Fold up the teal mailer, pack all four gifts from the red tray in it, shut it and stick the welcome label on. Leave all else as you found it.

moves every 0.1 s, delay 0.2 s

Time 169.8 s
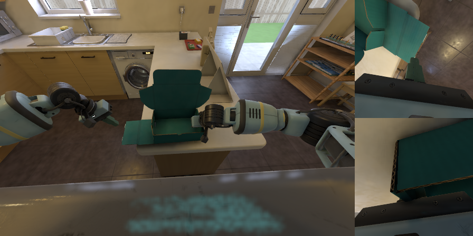C549 R528628350488587547401492489009e607567299 L428611335537591516413541470000e365563262 E497549

R499509502503501505500 L509539502495501497500
R499509502504501504500 L519526503497500498500
R499509502504501504500 L526511503499500499500
R499509502504501500500 L522490503502501498500
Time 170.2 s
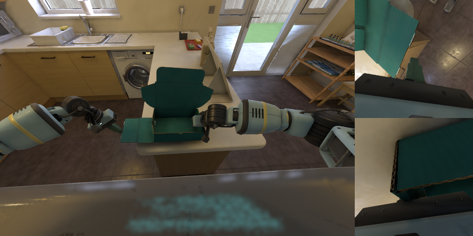C549 R528628350483587547402487489009e609567298 L432626336542590510416543467000e369569265 E497549

R499509502504501496500 L514472502505502496500
R499509502505501494500 L512465503507504495500
R499509502505501494500 L515467504508506494510
R499509502505501493500 L519472507510507494500
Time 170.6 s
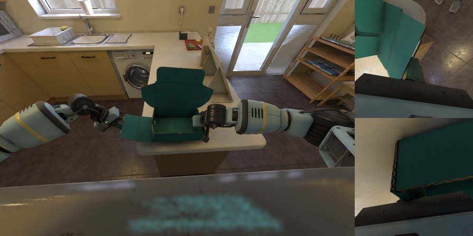C549 R528628350486587547401490489009e607567299 L440617337547587514417549473000e369568266 E497549

R500509502505501493500 L522478508512508493522
R500509502505501495500 L525485509512509493500
L527490510512510493528
L532497513512509494500
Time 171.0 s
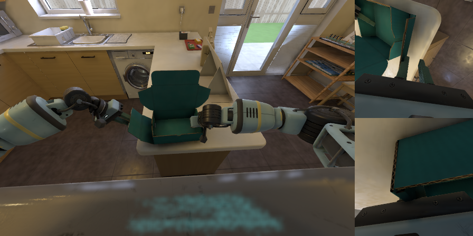C549 R528628350494587548401499489009e604566301 L449607340557579522420559492025e370568267 E497549

L534503514511507495525
L531509512509505497500
L525512510508502499503
L522514508507499501500
